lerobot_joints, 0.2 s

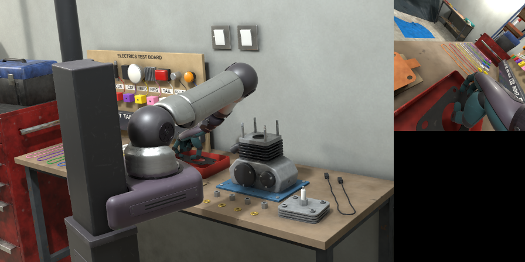R joints -14 80 55 61 -13 52 -87, 430 478 833, -8 9 -99, -59 80 12, 15, tips 17 26 107, 18 66 109, 6 45 63, -10 43 56, -22 41 51. Torso joints 696. Base. Camera -523 -1169 1451, 50 82 -26, 84 -54 -7
{"j1.pos": -14.0, "j2.pos": 80.1, "j3.pos": 55.0, "j4.pos": 61.4, "j5.pos": -12.8, "j6.pos": 52.4, "j7.pos": -87.2, "grip.pos": 15, "thumb_x.pos": 17.2, "thumb_y.pos": 25.6, "thumb_z.pos": 106.9, "index_x.pos": 17.5, "index_y.pos": 66.1, "index_z.pos": 108.6, "middle_x.pos": 6.2, "middle_y.pos": 44.7, "middle_z.pos": 62.8, "ring_x.pos": -10.0, "ring_y.pos": 43.2, "ring_z.pos": 55.7, "little_x.pos": -21.6, "little_y.pos": 41.4, "little_z.pos": 50.7, "t1.pos": 695.9, "forward.pos": 0.0, "left.pos": 0.0, "turn_left.pos": 0.0}

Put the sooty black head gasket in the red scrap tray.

{"j1.pos": -14.4, "j2.pos": 82.6, "j3.pos": 54.3, "j4.pos": 60.6, "j5.pos": -13.2, "j6.pos": 51.0, "j7.pos": -88.4, "grip.pos": 0, "thumb_x.pos": 16.5, "thumb_y.pos": 27.9, "thumb_z.pos": 104.3, "index_x.pos": 18.4, "index_y.pos": 60.4, "index_z.pos": 106.6, "middle_x.pos": 6.2, "middle_y.pos": 44.7, "middle_z.pos": 62.7, "ring_x.pos": -10.2, "ring_y.pos": 43.5, "ring_z.pos": 55.5, "little_x.pos": -21.2, "little_y.pos": 41.4, "little_z.pos": 50.7, "t1.pos": 696.0, "forward.pos": -0.1, "left.pos": 0.1, "turn_left.pos": 0.0}
